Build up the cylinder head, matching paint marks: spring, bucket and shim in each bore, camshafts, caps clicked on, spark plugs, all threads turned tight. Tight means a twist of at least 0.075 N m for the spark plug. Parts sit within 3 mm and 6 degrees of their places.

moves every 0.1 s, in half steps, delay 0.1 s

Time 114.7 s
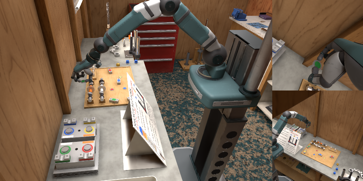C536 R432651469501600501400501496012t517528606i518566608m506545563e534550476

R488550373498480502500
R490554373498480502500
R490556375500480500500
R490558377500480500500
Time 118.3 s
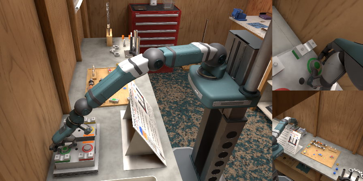C536 R423689399500600500408500461020t516522606i517571608m506543574e520596445

R502440506
R507438518500502500500
R517444553500506500500
R529454590500512500500
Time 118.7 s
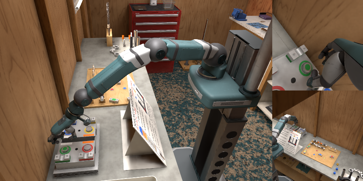C536 R424677404499600500407499463022t517521606i517573608m506543574e522582448

R537460614500514498500
R540464625500516498500
R540468629500518498500
R540472629500518498500
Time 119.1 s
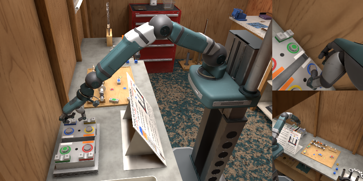C536 R433669429499600499403499474022t517521606i517573608m506543574e528563459

R540474631502520498500
R538476633500520498500
R538480633500522500500
R538484635500522498500
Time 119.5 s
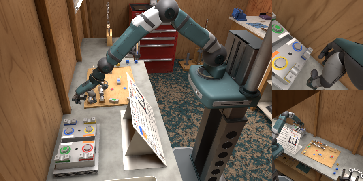C536 R441663456499600499401499489022t517521606i517573608m506543574e534551471

R538486635502522498500
R538488637502524498500
R538494637500526500500
R538498637500526500500
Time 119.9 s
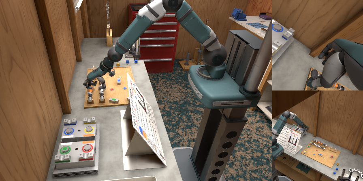C536 R450661484500600500400500507022t517521606i517573608m506543574e540545482

R536502638500526498500
R536508636500526498500
R534518636502526500500
R534528636502526500500
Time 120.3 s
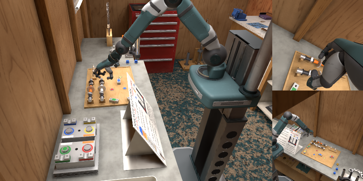C536 R457663512500600500403500526022t517521606i517573608m506543574e542544493

R532540632500526500500
R528554626500524500500
R521574616502520500500
R514590599502516500500
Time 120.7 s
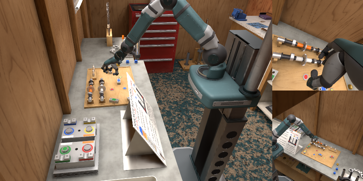C536 R463674537500600500410500543022t517521606i517573608m506543574e539552506

R504604568500512500500
R495606542
R493588522502502500500
R495562512
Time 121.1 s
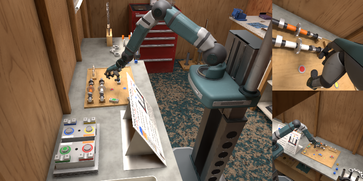C536 R462695548501600500412501548022t517521606i517573608m506543574e531568515

R498532506
hold
hold
hold
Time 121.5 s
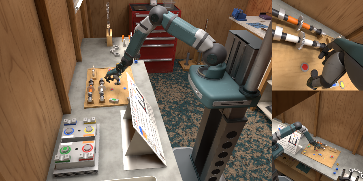C536 R462699548500600500412500548022t517521606i517573608m506543574e530571516

R496516494500498500500
R493534486
R493544486500498500500
R497542490
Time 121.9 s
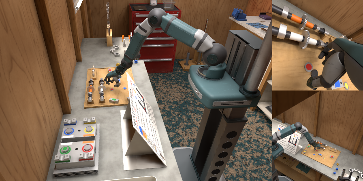C536 R461705546500600500412500547022t517521606i517573608m506543574e528576516

R498536494
R500530496
R500516498
R500506500
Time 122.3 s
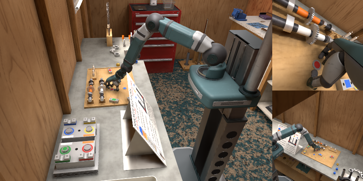C536 R461711546500600500411500546022t517521606i517573607m506543574e526581516

Rt500505500i500496501
hold
Rt501504500i501495501
Rt501502500i501495500
